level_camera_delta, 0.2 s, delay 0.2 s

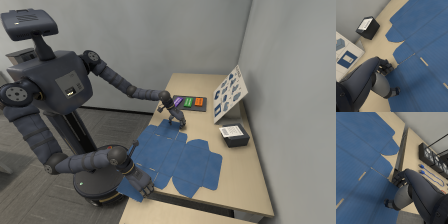R -160 701 342, -16 99 6, 90 17 -41, 56, tips 15 14 124, 16 88 125, 4 81 125, -12 81 122, -27 83 109. L 10 700 741, -15 99 7, -91 -16 39, 53, tips 15 -13 124, 22 -82 125, 4 -81 125, -12 -81 122, -28 -83 109. Base. Camera 721, -4 62 79, 100 6 0

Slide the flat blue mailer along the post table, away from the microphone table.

R495501535502488500490t500500500i506486500m500499500r500500500l500500500 L462501540500491501499t500500500i499502500m500501500r500500500l500500500 B500500499
